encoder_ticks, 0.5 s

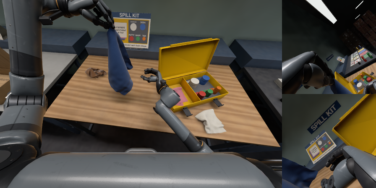R joints -3 22 -35 121 -20 -29 120, 548 -23 260, 47 86 -18, 88 -48 -1, 31, tips 17 23 123, 26 71 124, 6 71 125, -13 40 67. L joints 45 47 2 103 114 -76 -30, 561 123 508, 12 -65 -75, -13 74 -66, 0, tips 16 -41 125, 24 -53 125, 6 -47 125, -14 -43 56. Torso joints 717. Base. Head 0 55. Camera 122 0 661, 57 0 -82, 0 -100 0
2016,2295,1650,3421,1817,1717,3412,31,17,23,123,26,71,124,6,71,125,-13,40,67,2559,2584,2070,3216,3349,1188,1706,0,16,-41,125,24,-53,125,6,-47,125,-14,-43,56,717,0,0,2048,2049,2675

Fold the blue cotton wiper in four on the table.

2098,2373,1642,3375,1944,1783,3407,32,16,23,123,26,71,124,6,71,125,-13,40,67,2559,2584,2071,3216,3350,1189,1707,0,19,-63,117,23,-42,121,6,-39,120,-13,-42,56,717,0,0,2048,2049,2674
